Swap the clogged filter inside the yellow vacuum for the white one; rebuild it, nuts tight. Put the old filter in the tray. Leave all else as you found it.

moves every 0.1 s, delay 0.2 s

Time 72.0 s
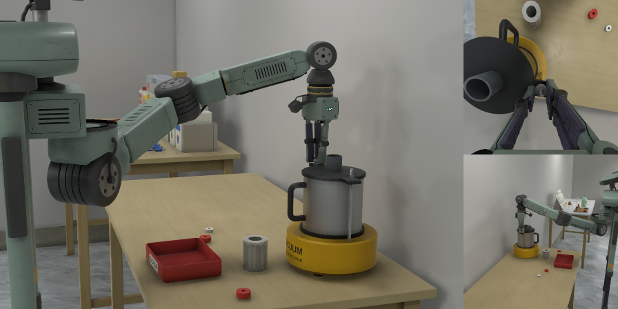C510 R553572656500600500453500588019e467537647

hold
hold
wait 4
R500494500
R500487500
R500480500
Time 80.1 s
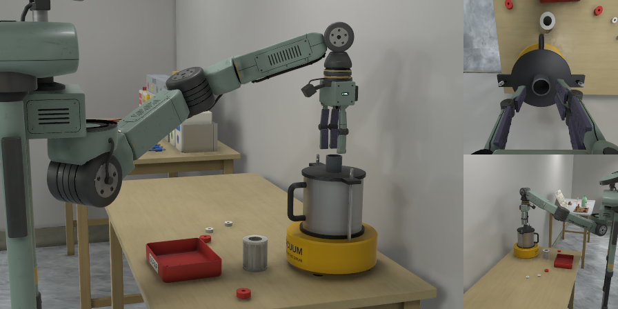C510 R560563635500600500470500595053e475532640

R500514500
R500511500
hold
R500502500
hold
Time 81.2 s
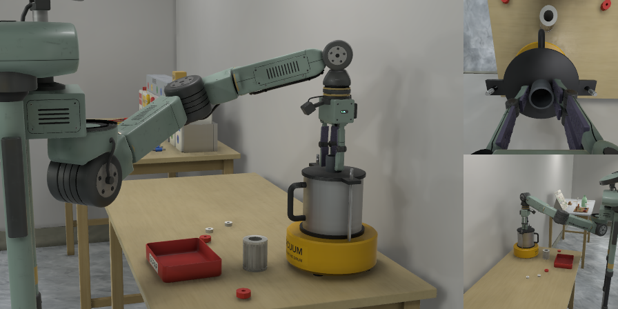C510 R560571635500600500470500595038e474536642

hold
hold
hold
hold
R500494500
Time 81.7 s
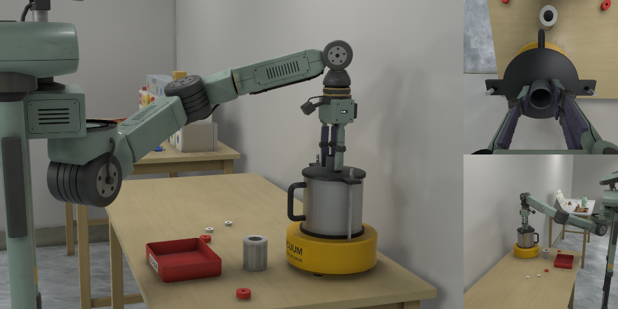C510 R560571635500600500470500595036e474536642

R500487500
R500480500
R500477500
R499475501
R497474502500499500500
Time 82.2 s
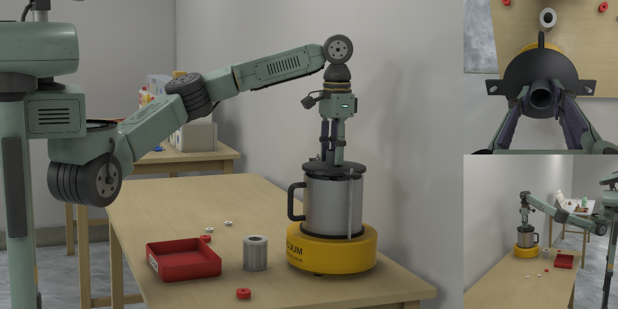C510 R560567635500600500470500595036e474534641

R489479509
R480486517500499500500
R469494526500498500500
R461499532
R456501535499498500500
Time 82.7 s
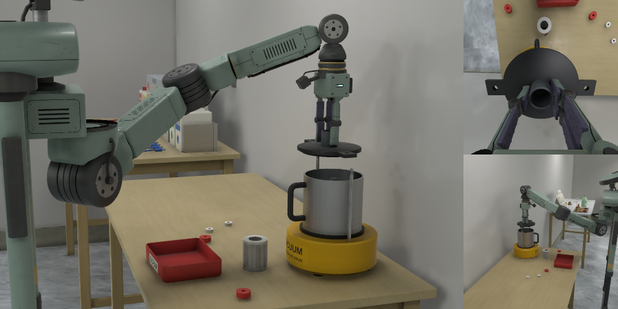C510 R556556639500600500469500595036e472529640

R457502535499498500500e458500518
R457504535500497501500
R459508534
R460516533500498500500
R463524530500498500500
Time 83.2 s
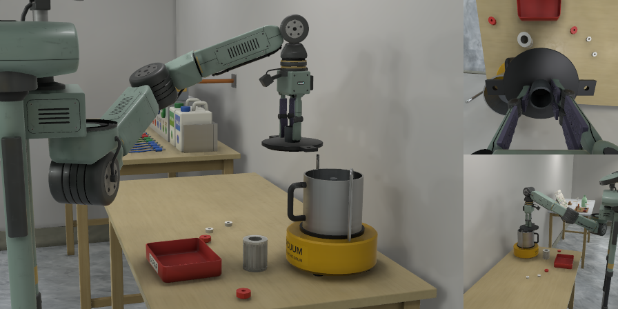C510 R534557656500600500465500594036e451530650

R468534526500497501500
R474542522500497501500
R482549515
R488551509500498500500
R493554504500498500500
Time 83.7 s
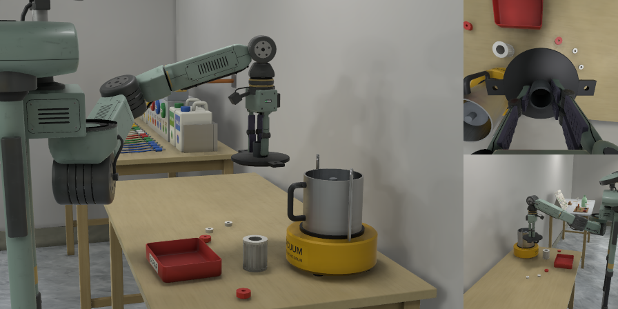C510 R517571670500600500461500592036e432538657

R497555502500497500500
R500554500
R500555500500498500500
R500553500500498500500
R500549500500498500500
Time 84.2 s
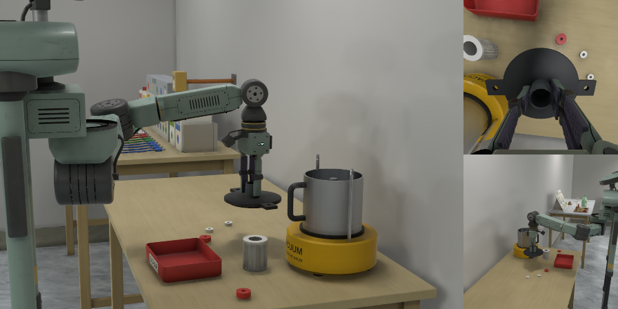C510 R513599673500600500457500590036e425553660

R500539500500498500500
R500526499
R500515499
R500510500
hold
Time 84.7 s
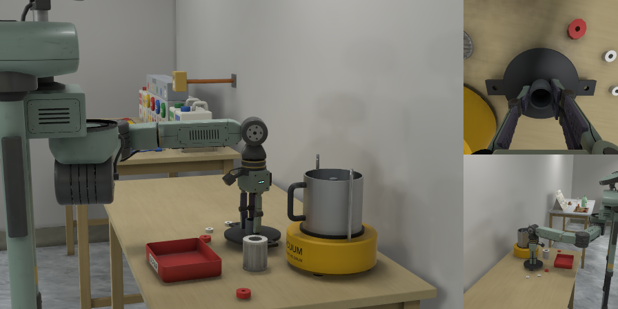C510 R513622673500600500455500589036e424564661

R500501500500500500517
R500500500
hold
hold
hold
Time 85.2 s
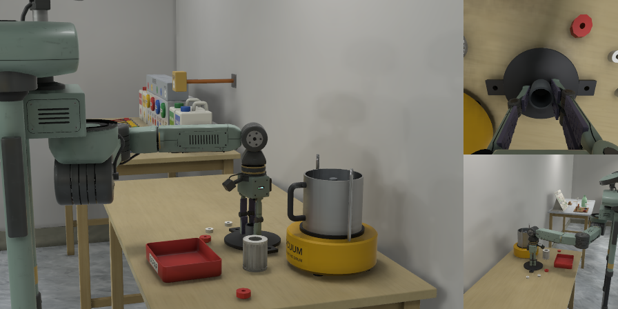C510 R513624673500600500455500589040e424565661

hold
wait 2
R500493500
R500483500
R500470500
R501460499500501500483
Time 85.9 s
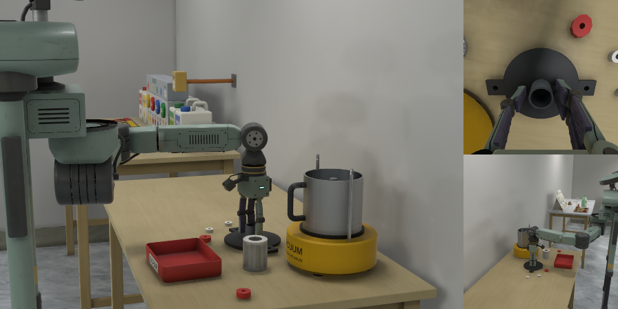C510 R513624673500600500455500589054e424565661

R504450497500502500500
R508445494500502500500
R513445489500503500500
R518449485500503500500
R524452481499503500500
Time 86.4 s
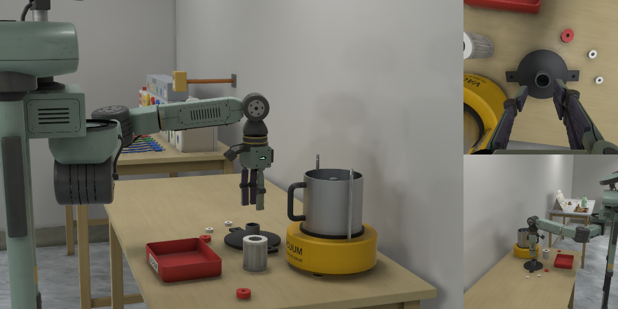C510 R515602672500600500456500590043e426554660

R528456477500503500500
R532462474500503500500
R536466471500502500500
R538469469500502500500
R538471468500503500500
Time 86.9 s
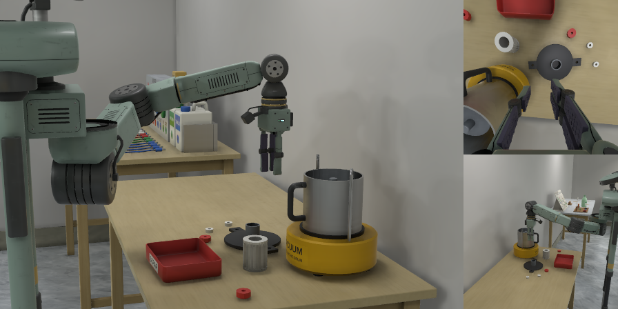C510 R527578662500600500461500592037e440541657

R538471469500503500500
R540472468500503500500
R538480469500502500500
R534491472500502499500
R527509478500502499500
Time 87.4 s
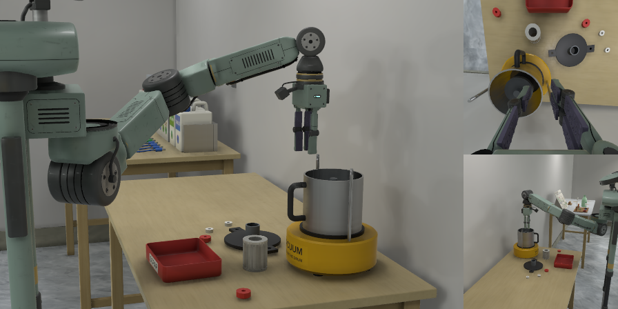C510 R547562645499600500466500594037e463532647

R519525485501502499500
R510529492500502500500
R504522497
R500511500
hold
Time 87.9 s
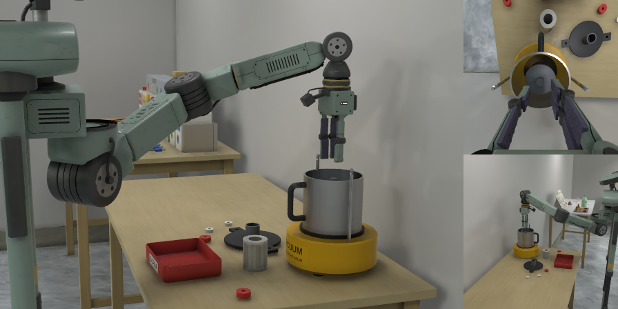C510 R560567635500600500469500595037e474534641

hold
hold
R500505500
R500512500
R500518500
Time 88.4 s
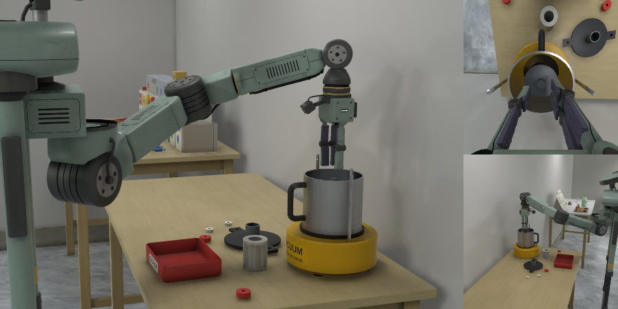C510 R560570635500600499469501595037e474536642

R500520500
R500518500
R500513500
R500506500
R500502500
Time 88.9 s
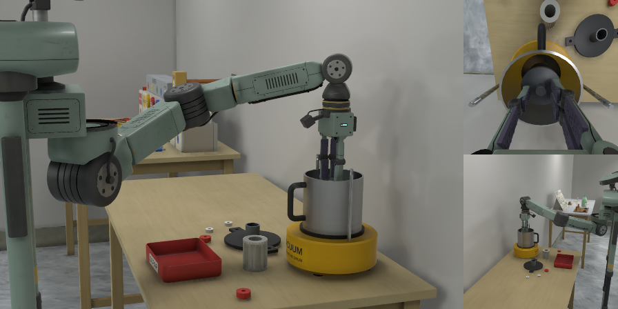C510 R560580635500600500469500595037e473540645

hold
R500500500500500500463
hold
hold
hold
hold
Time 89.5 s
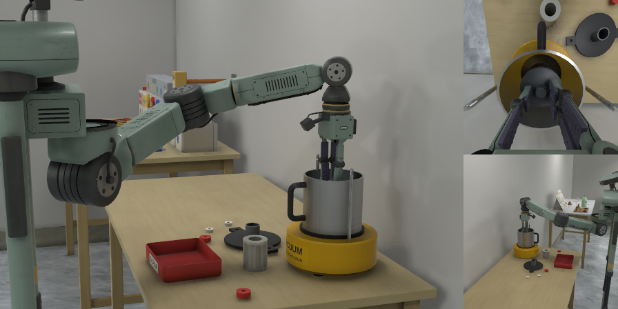C510 R560580635500600500469500595027e473541645

hold
hold
hold
hold
hold
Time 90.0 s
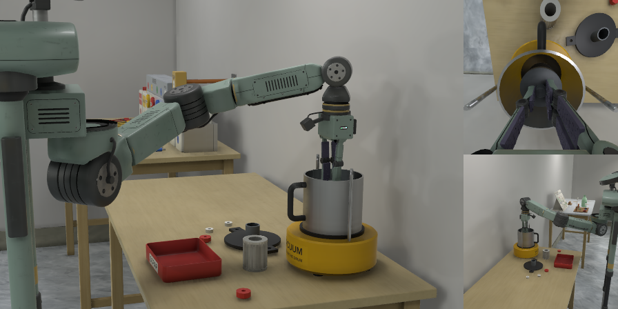C510 R560580635500600499469500595018e473541645

R500493500
R500484500
R500471500
R500462500
R500458500
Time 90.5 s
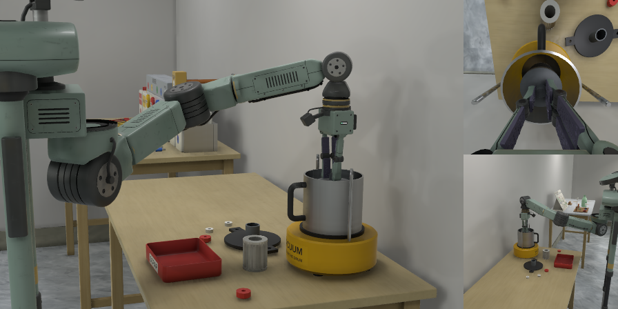C510 R560576635500600499469501595018e473539644

R500457500
R500458500
R500458500
R500460499501500500500
R498464497
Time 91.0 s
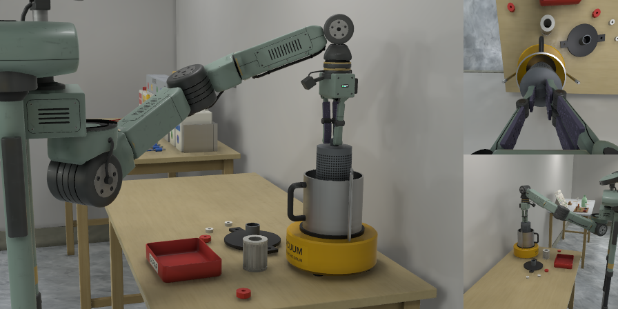C510 R560554635500600499469501595018e476530638

R491476489e494484494
R482488480e482488506
R472495469
R465499461
R462502458
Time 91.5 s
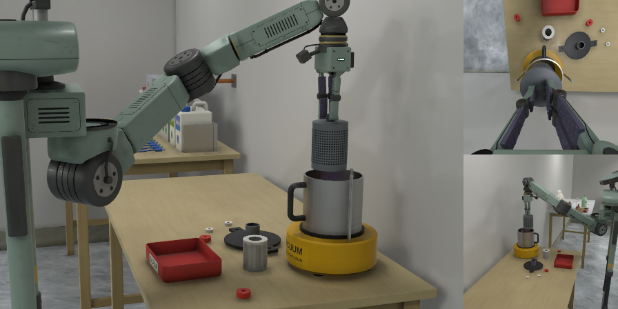C510 R555541629500600501469499595018e475521633

R462505458
R464514459
R468525464e479505513
R475540471e483512515
R483549481e488517515
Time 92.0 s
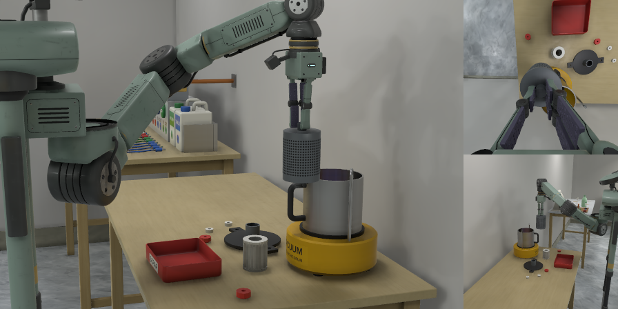C510 R536545608501600501469499595018e461519640

R491555490e493522515
R496558496e496525515
R499558499e499526514
R500556500e500525512
R500555500e500524510
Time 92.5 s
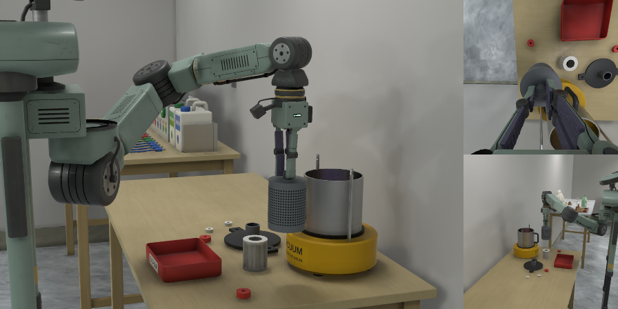C510 R530575601500600500469500595018e455531649

R500552500
R500541500
R500528500
R500518500
R500511500
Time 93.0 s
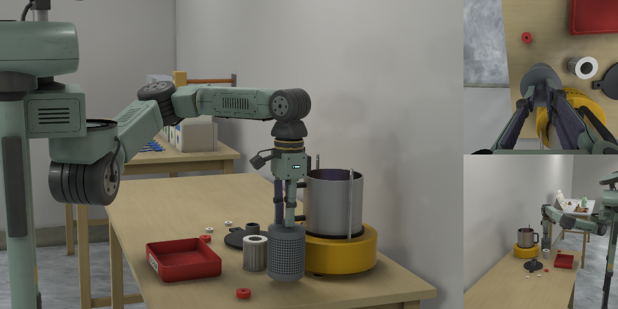C510 R530597601500600500469500595018e456540653

R500506500
R500502500500500500519
hold
hold
hold
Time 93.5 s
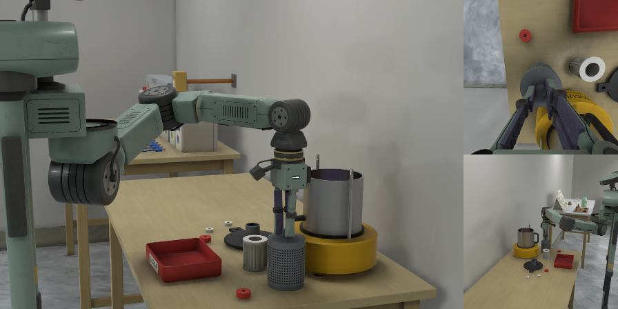C510 R530601601500600500469500595021e456543653

hold
hold
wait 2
R500493500
R500484500
R501471501
